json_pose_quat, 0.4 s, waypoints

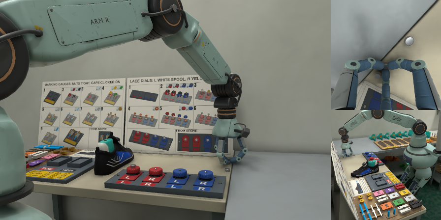R 578 -271 3, 1 -1 -100, -18 98 -1, 10, tips 0 -13 132, 12 6 133, -11 6 133. Base. Camera -264 -337 265, 95 31 -10, 30 -95 -4
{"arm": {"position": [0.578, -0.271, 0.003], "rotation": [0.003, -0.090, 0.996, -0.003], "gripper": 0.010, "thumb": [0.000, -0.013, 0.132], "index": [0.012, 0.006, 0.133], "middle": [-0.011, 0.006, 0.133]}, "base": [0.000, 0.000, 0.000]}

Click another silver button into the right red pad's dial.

{"arm": {"position": [0.565, -0.259, 0.025], "gripper": 0.000, "thumb": [0.000, -0.010, 0.130], "index": [0.005, 0.004, 0.129], "middle": [-0.005, 0.003, 0.128]}}
